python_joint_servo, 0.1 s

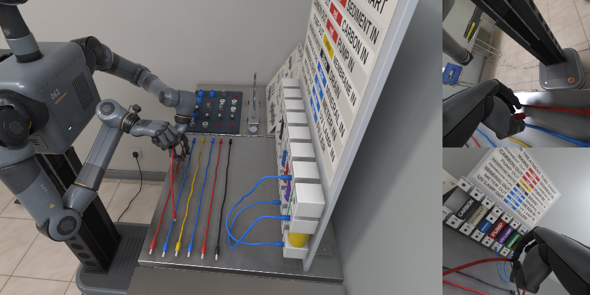R joints 11 18 -63 132 -54 -99 63, 432 -50 223, 55 -15 -82, 80 -21 57, 0, tips 17 36 108, 24 51 110, 6 45 63, -14 43 56. L joints 12 49 -34 128 73 -82 -89, 399 118 36, 34 -11 -93, 71 68 18, 20, tips 16 -28 124, 25 -65 125, 6 -66 125, -14 -66 121. Torso joints 768. Base. Camera 664 -667 791, -10 74 -67, 99 11 -3
right.servo_j([0.185, 0.321, -1.093, 2.295, -0.942, -1.725, 1.106])
right.gripper.move(0.000)
right.move_thumb(0.017, 0.036, 0.108)
right.move_index(0.024, 0.051, 0.110)
right.move_middle(0.006, 0.045, 0.063)
right.move_ring(-0.014, 0.043, 0.056)
left.servo_j([0.211, 0.861, -0.589, 2.230, 1.282, -1.430, -1.560])
left.gripper.move(0.020)
left.move_thumb(0.016, -0.028, 0.124)
left.move_index(0.025, -0.065, 0.125)
left.move_middle(0.006, -0.066, 0.125)
left.move_ring(-0.014, -0.066, 0.121)
torso.move(0.768)
base.move(0.000, 0.000, 0.000)

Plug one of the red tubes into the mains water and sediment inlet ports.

right.move_thumb(0.020, 0.049, 0.101)
right.move_index(0.023, 0.039, 0.101)
right.move_middle(0.006, 0.045, 0.064)
right.move_ring(-0.013, 0.042, 0.057)
left.move_thumb(0.016, -0.029, 0.123)
left.move_middle(0.006, -0.065, 0.125)
left.move_ring(-0.014, -0.065, 0.121)
